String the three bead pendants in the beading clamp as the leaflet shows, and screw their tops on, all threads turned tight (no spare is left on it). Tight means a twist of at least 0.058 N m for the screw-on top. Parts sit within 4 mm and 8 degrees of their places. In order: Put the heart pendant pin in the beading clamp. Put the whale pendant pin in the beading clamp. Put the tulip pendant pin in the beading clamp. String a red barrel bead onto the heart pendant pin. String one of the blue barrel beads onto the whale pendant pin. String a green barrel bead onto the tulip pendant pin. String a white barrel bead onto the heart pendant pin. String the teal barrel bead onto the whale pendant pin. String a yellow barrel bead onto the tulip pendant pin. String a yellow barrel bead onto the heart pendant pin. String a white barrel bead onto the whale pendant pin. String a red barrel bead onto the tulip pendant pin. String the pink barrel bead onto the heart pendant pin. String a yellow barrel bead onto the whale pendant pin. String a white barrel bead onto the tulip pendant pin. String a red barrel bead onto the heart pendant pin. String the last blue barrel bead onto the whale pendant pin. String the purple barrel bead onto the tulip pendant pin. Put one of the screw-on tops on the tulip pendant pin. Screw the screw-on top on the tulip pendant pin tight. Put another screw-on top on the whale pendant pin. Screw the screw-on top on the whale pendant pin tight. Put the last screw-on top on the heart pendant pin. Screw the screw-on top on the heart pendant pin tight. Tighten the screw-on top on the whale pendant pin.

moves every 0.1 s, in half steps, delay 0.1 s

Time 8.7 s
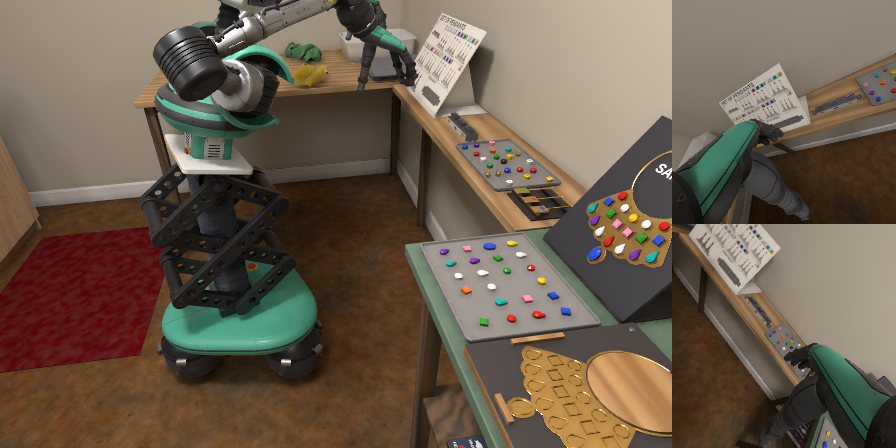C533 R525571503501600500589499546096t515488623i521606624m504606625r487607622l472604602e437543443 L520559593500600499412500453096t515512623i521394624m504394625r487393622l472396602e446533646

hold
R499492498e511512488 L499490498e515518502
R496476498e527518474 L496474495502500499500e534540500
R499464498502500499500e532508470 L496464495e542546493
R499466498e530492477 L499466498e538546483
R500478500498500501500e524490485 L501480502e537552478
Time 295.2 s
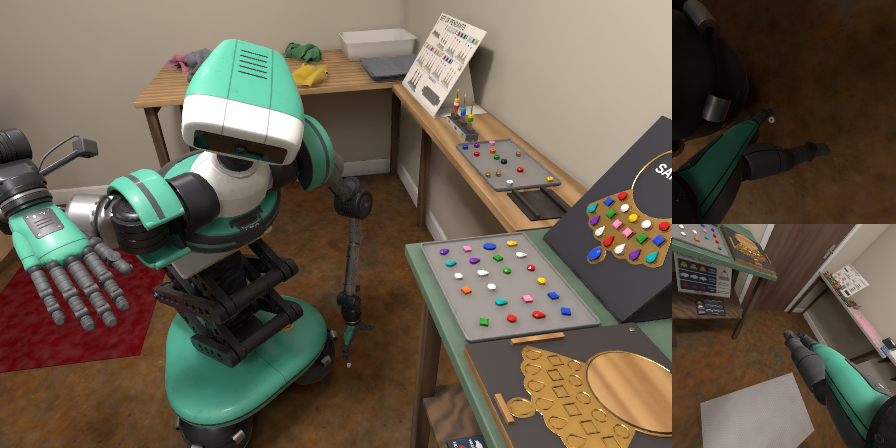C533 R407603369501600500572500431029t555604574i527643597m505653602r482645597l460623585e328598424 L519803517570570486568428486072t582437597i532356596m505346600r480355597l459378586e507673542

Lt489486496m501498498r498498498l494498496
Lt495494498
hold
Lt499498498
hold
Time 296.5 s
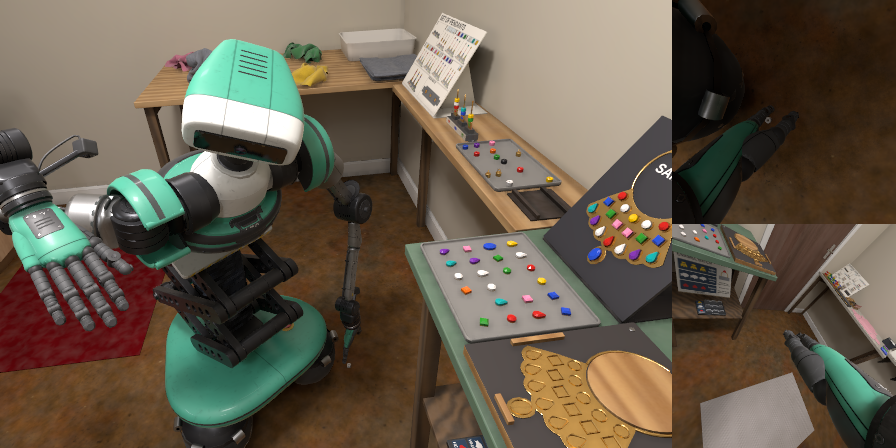C533 R407603369501600500572500431029t555604574i527643597m505653602r482645597l460623585e328598424 L519804515573567491564427475049t569412586i534354593m506343597r477353595l451376582e506676536

L502506485522506489500
L502506485522506489500
L499506487521506490500
L501510489515504493500
L501514492512502495500
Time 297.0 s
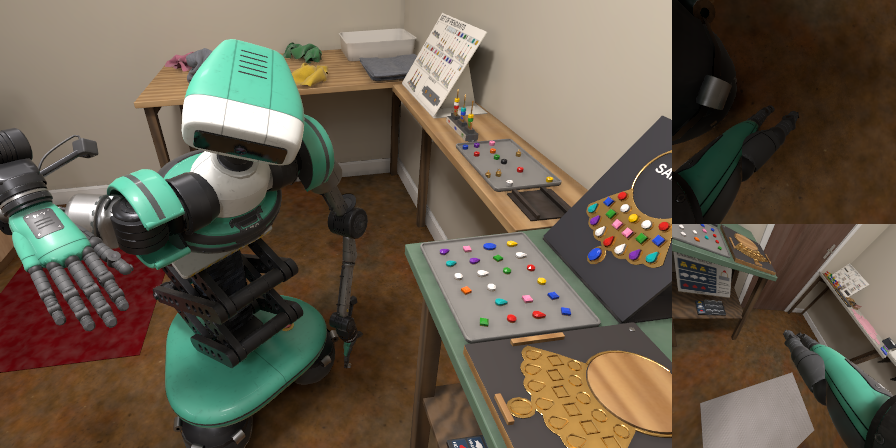C533 R407603369501600500572500431029t555604574i527643597m505653602r482645597l460623585e328598424 L520805511579561499555428457049t569412586i534354593m506343597r477353595l451376582e500682525

L499518496
L499520498
L500514500500500500500
hold
hold
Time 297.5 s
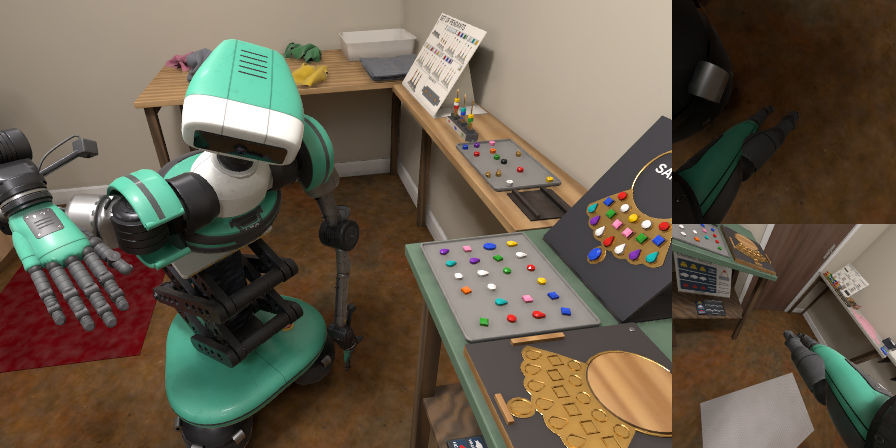C533 R407603369501600500572500431029t555604574i527643597m505653602r482645597l460623585e328598424 L520810510580560501553429454049t569412586i534354593m506343597r477353595l451376582e495685518

L500500500
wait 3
L500500500
L500504500
L500506500
L500504500
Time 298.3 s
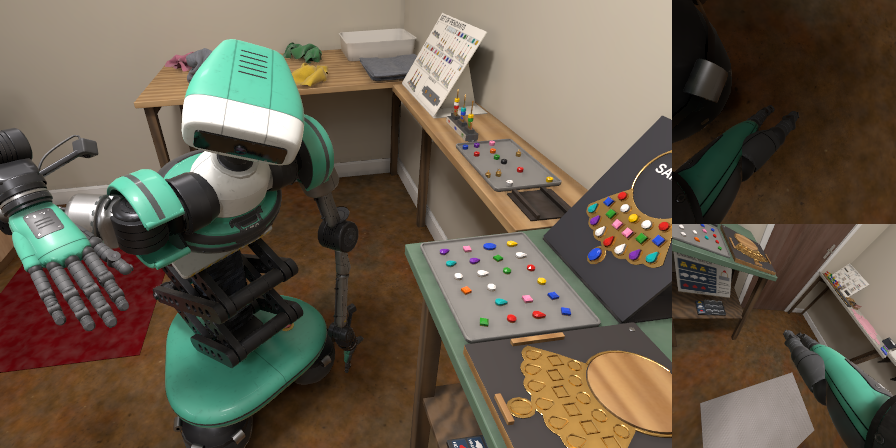C533 R407603369501600500572500431029t555604574i527643597m505653602r482645597l460623585e328598424 L520811510580560501553429454049t569412586i534354593m506343597r477353595l451376582e494685517

L500504500
L500506500
L500506497
L502506499
L500506500
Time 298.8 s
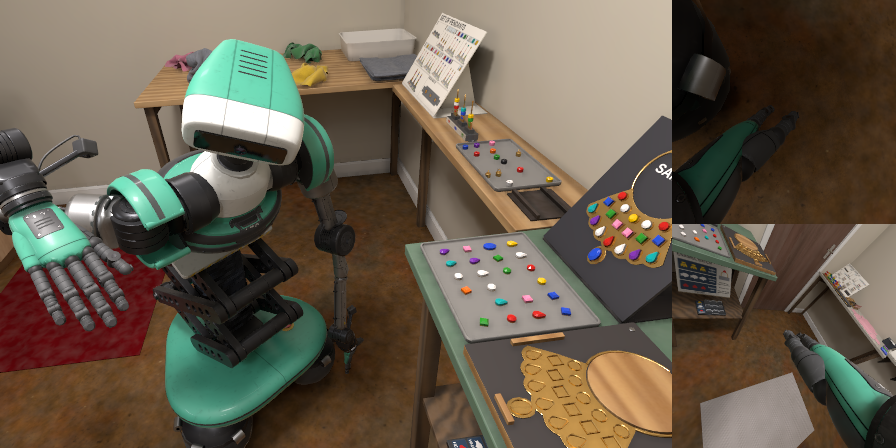C533 R407603369501600500572500431029t555604574i527643597m505653602r482645597l460623585e328598424 L520812510580560501553429454049t569412586i534354593m506343597r477353595l451376582e491686513

L500504500
L500506500
L500506500
L500504500
hold
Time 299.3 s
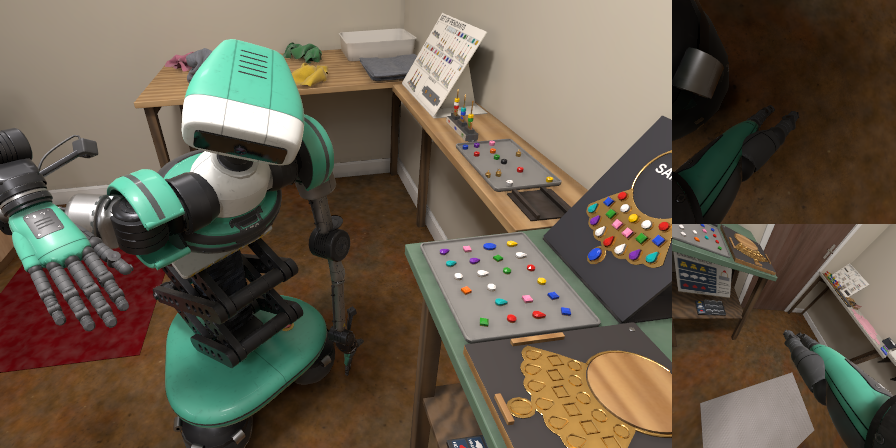C533 R407603369501600500572500431029t555604574i527643597m505653602r482645597l460623585e328598424 L520814510580560501553429454049t569412586i534354593m506343597r477353595l451376582e487686508

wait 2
Lt499499500
Lt498495497i498500501m499501501r500499498
Lt496492493i495501502m499502502r502500500l502500500
Lt494489490i493502503m499503503r504501501l505499501
Lt489489492m499503503r504499499l507499500
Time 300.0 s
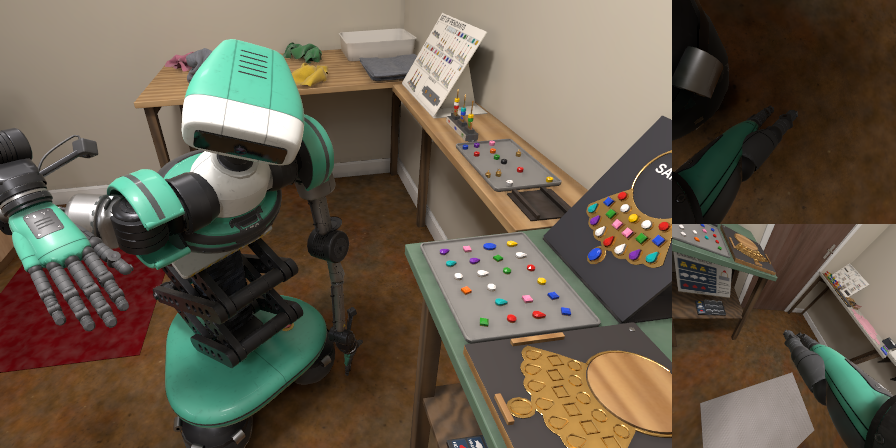C533 R407603369501600500572500431029t555604574i527643597m505653602r482645597l460623585e328598424 L520814510580560501554429454042t567407582i531355595m506344599r478355597l452377583e487687508

Lt490491493i497501501r503499499l506498499
Lt493495497m498501502r503499498l504501502
Lm498501502r504499498
Ll501501502
Lm497501501l501501501
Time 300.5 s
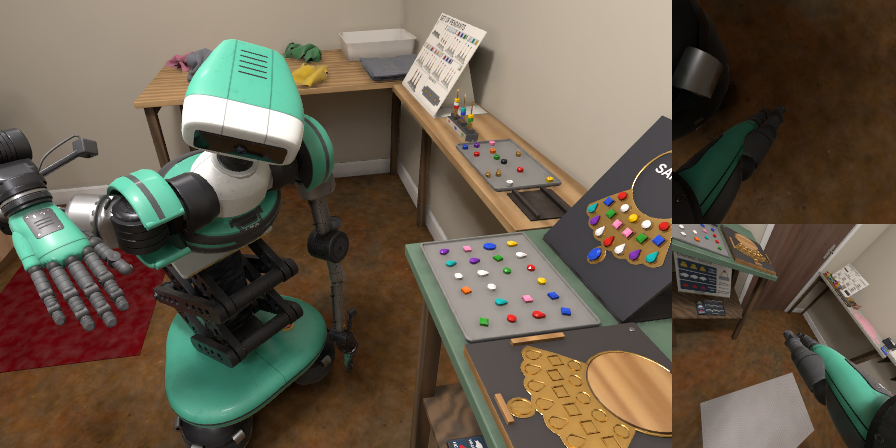C533 R407603369501600500572500431029t555604574i527643597m505653602r482645597l460623585e328598424 L520814510580560501553429454030t556396574i527356597m506347602r481358601l459377585e487687508

Lr504497496l501500500
Lm496500500r504497495l500499498
Lr504496495l499498498
Lm495500500r505496494
Lr505496494
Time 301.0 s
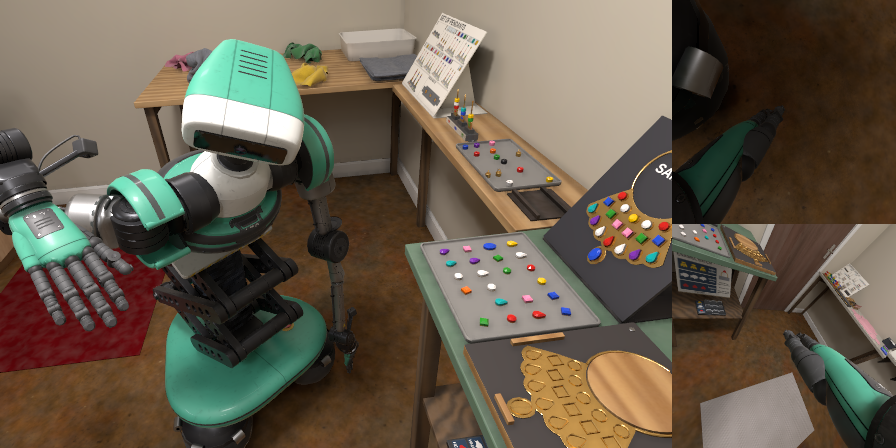C533 R407603369501600500572500431029t555604574i527643597m505653602r482645597l460623585e328598424 L520814510580560501553429454030t556396574i527356597m506347602r481357600l460377586e487687508

Lm494500500r505496493l500499498
Lr505495492l500499499
Lr505494490l501500500
Lm493500499r505494490l500501501
Lr505494489l500501501
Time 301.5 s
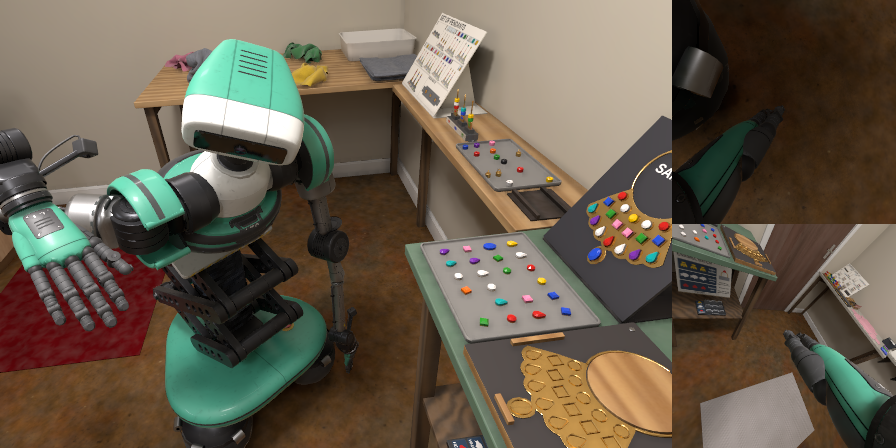C533 R407603369501600500572500431029t555604574i527643597m505653602r482645597l460623585e328598424 L520814510580560501554429454030t556396574i527356597m506346602r481354597l460376584e487686508

Lr505494490
Lm493501500r505495490
Lm492501501r505495490
Lr505497492
Lm493501501
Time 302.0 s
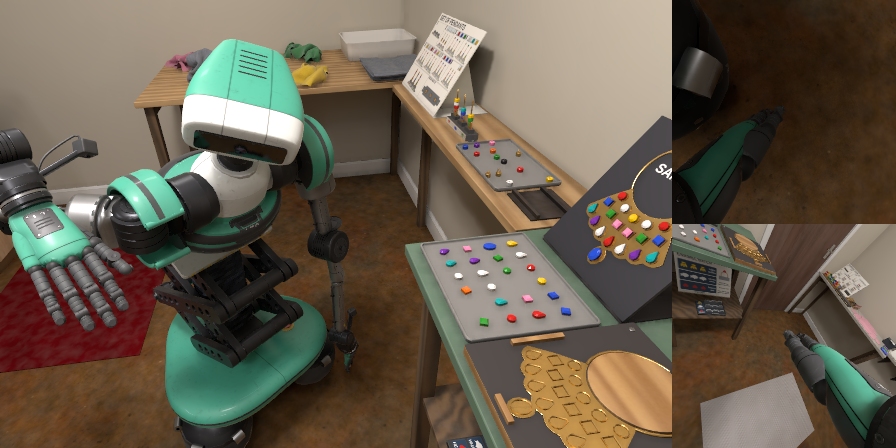C533 R407603369501600500572500431029t555604574i527643597m505653602r482645597l460623585e328598424 L520814510580560501554429454029t556396574i527356597m504348603r482347587l460377585e487686508

Lm494499499r504500496
Lm495498498r502504504
Lm496498497r502507509
Lr501505508
Lm496497497r501504508
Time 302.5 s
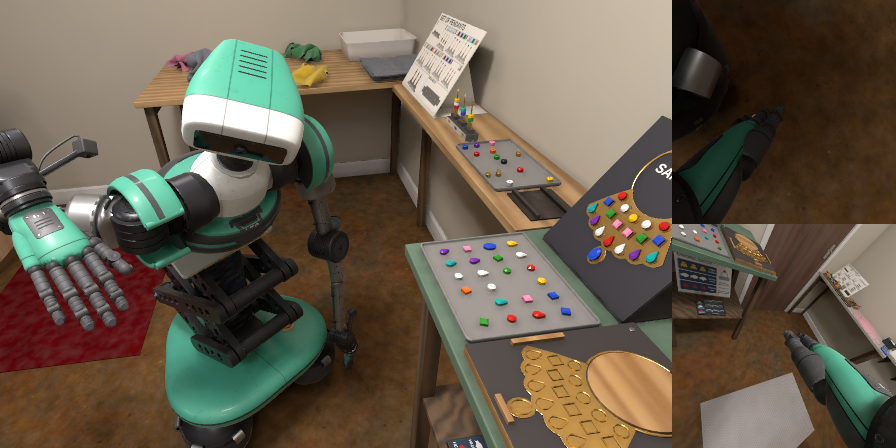C533 R407603369501600500572500431029t555604574i527643597m505653602r482645597l460623585e328598424 L520814510580560501554429454029t556396574i527356597m503349604r484348584l460377585e487687508

Lm496497497r501504508
Lm496496496r501505509
Lr502505508
Lm496497496r503505508
Lm496496495r504505507
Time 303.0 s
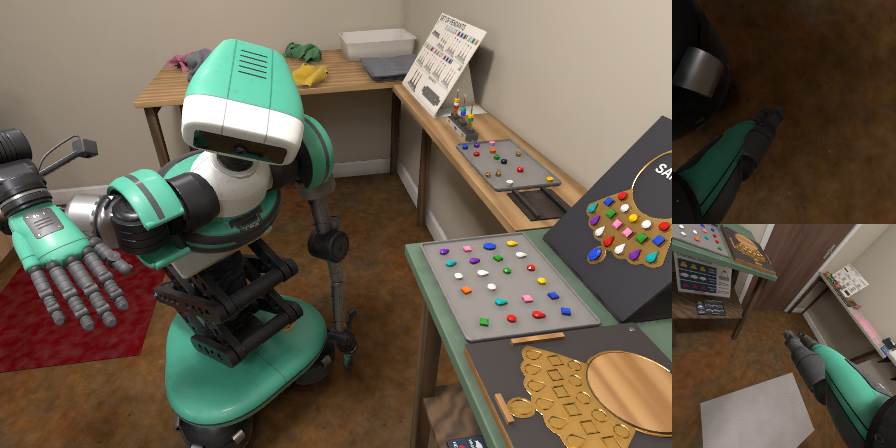C533 R407603369501600500572500431029t555604574i527643597m505653602r482645597l460623585e328598424 L520814510580560501554429454029t556396574i527356597m504347603r480351590l460377585e487686508

Lm496496494r505506508
hold
Lm495497496r506504505
Lm498501501r503501502
Lr498499500
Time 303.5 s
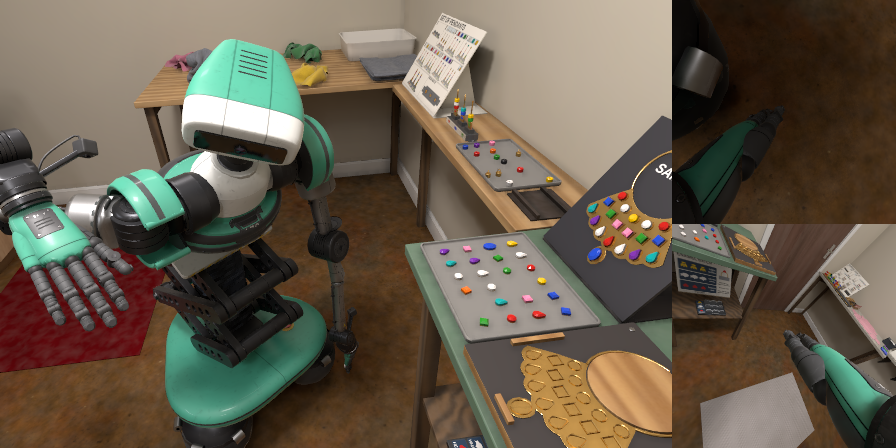C533 R407603369501600500572500431029t555604574i527643597m505653602r482645597l460623585e328598424 L520814510580560501554429454032t556396574i527356597m501343597r485357599l460377585e487686508

L500498500m501503503r497498498
L501494502m501503503
L500494500m502502503
L500494500
L500492500
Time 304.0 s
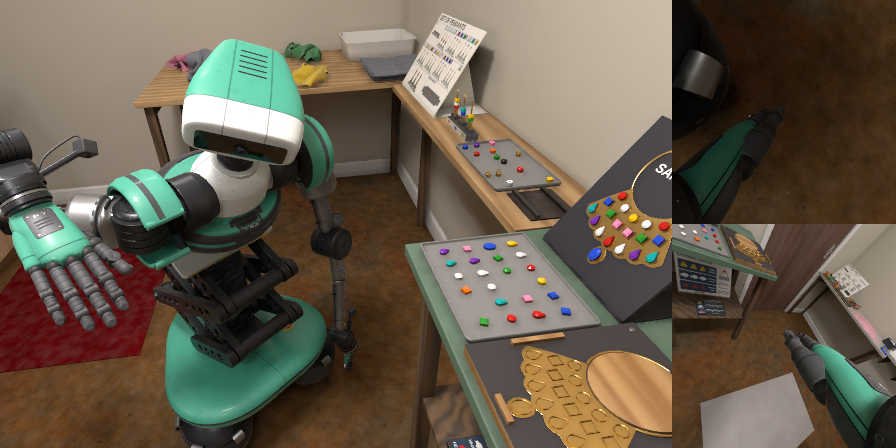C533 R407603369501600500572500431029t555604574i527643597m505653602r482645597l460623585e328598424 L520813510580560501554429454030t556396574i527356597m503346601r483355597l460377585e490686512

L501492502
L500494500m501500500
L500494500
hold
hold
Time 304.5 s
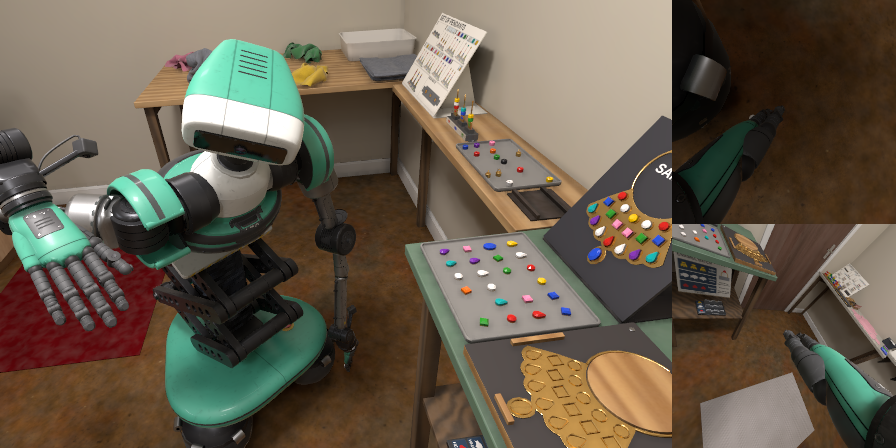C533 R407603369501600500572500431029t555604574i527643597m505653602r482645597l460623585e328598424 L520811510580560501553429454030t556396574i527356597m504346602r483355597l460377585e493685515

hold
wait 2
L500486500
L498474501
L497474505493498504500
L494480508485494507500
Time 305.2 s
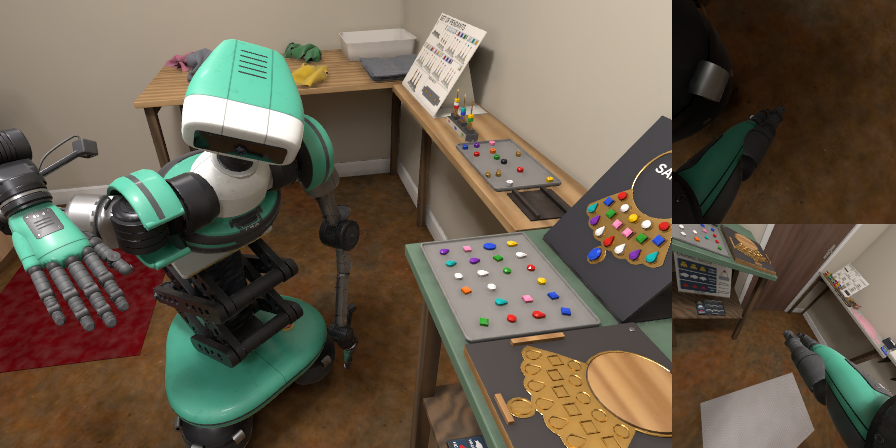C533 R407603369501600500572500431029t555604574i527643597m505653602r482645597l460623585e328598424 L520808510580560500554429455030t556396574i527356597m505346602r483355597l460377585e498683523

L492486512479494510500
L489490515475494511500
L490492516472492511500
L489494515474492512500
L491494514478494511500
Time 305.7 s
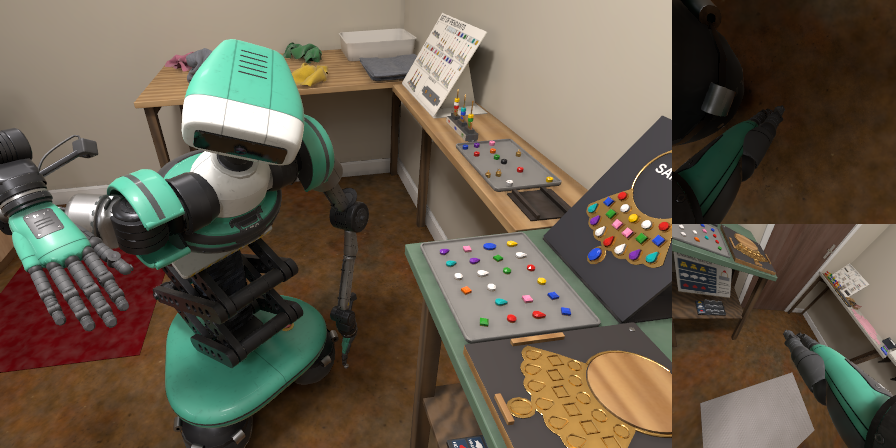C533 R407603369501600500572500431029t555604574i527643597m505653602r482645597l460623585e328598424 L517805513574567492563427475030t556396574i527356597m505346602r483355597l460377585e504676537

L492494512481494509500
L495496507487496506500
L497498503
L500500503497500500500
hold
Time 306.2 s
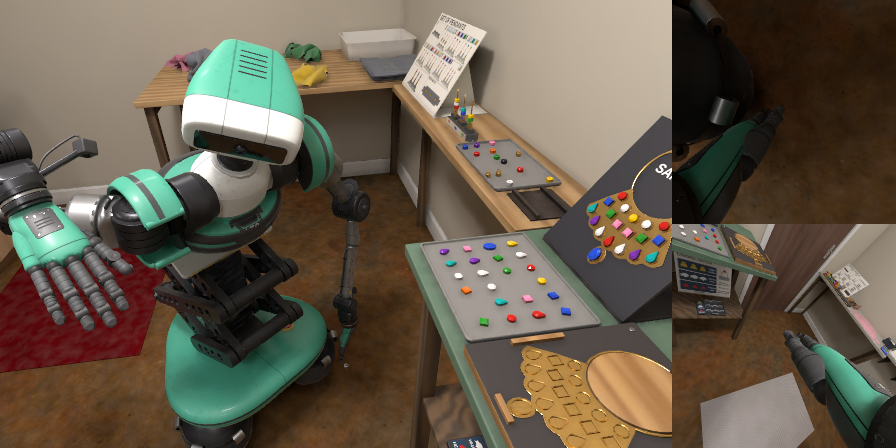C533 R407603369501600500572500431029t555604574i527643597m505653602r482645597l460623585e328598424 L515804515570570486568428486030t556396574i527356597m505346602r483355597l460377585e505674541

hold
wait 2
Lt500500501
Lt504503502i502499499m500500499r499500500
Lt508508506i505498498m500498498r498499499l498500500
Lt512513509i507498497m501497496r496498497l495500499
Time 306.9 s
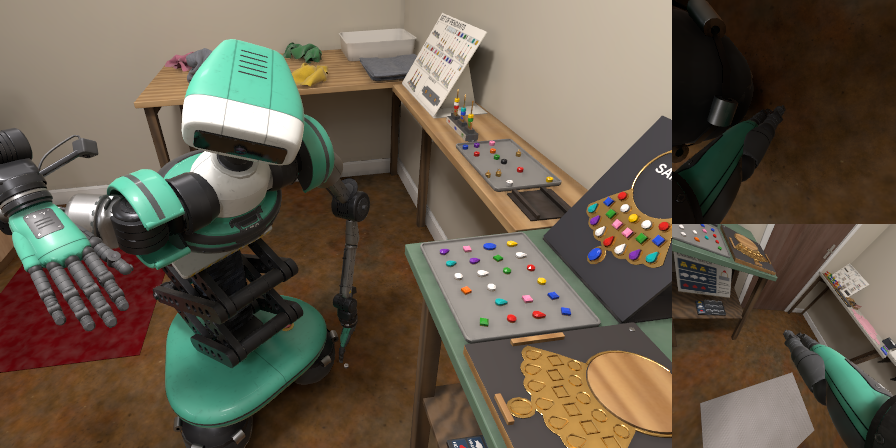C533 R407603369501600500572500431029t555604574i527643597m505653602r482645597l460623585e328598424 L516804515571569486568428486032t558398575i528356596m505347602r482355597l460377585e505674542

Lt509511509r496498497l493499498
Lt502505505r496498497l493499497
Lt501503502i501498497m500497496
Lt502503501r499499499
Lt503504502m500497496
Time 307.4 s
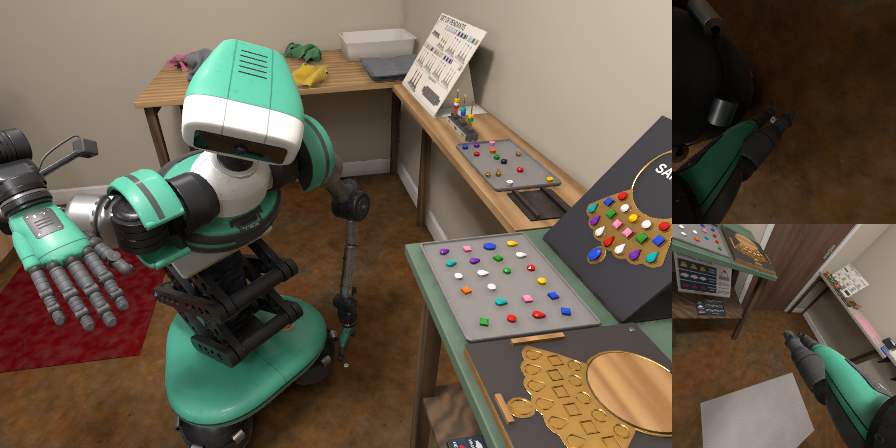C533 R407603369501600500572500431029t555604574i527643597m505653602r482645597l460623585e328598424 L516804515571569486568428486044t566409585i534356596m505345600r477352593l451376582e505674542

hold
Lt500501501
hold
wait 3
L501504489505504496500
L502510477508508493500
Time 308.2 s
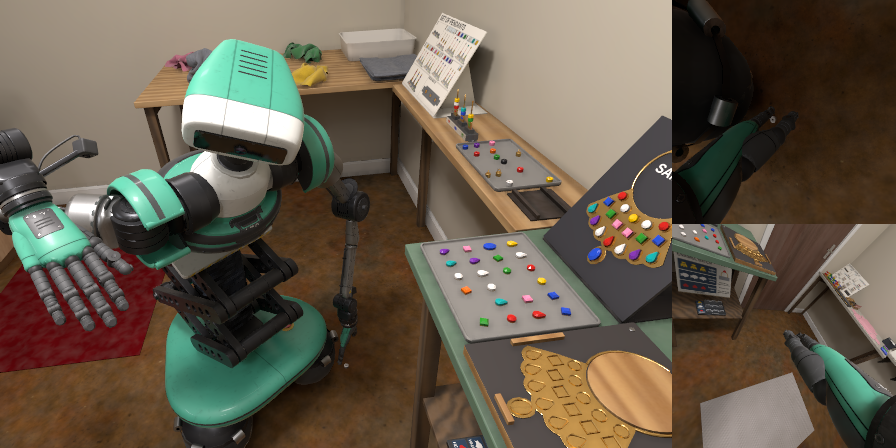C533 R407603369501600500572500431029t555604574i527643597m505653602r482645597l460623585e328598424 L516804515571569486568428486048t568412586i534355595m505344599r477352593l451376582e504675541

L502514472509508492500
L505514472509508492500
L503512470509508492500
L503512473509508492500
L501514480508506493500
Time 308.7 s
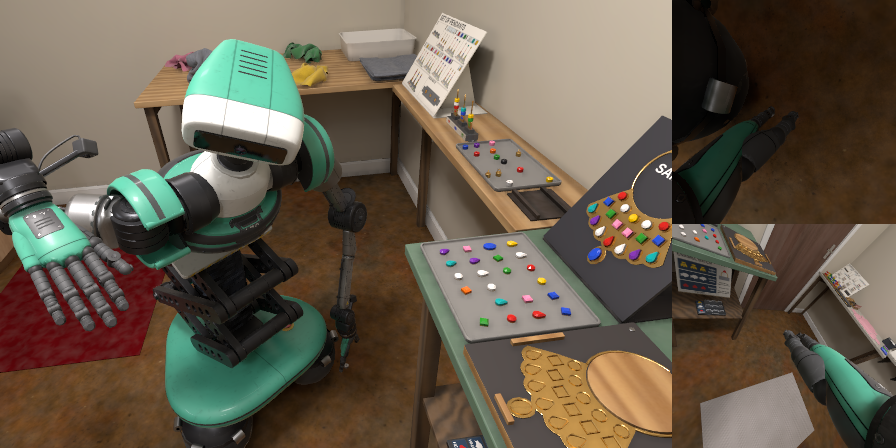C533 R407603369501600500572500431029t555604574i527643597m505653602r482645597l460623585e328598424 L517808508575565486561425474048t568412586i534355595m505344599r477352593l451376582e501680531

L499514490506504498500
L499514496
L499514498
L498514501
L498512501
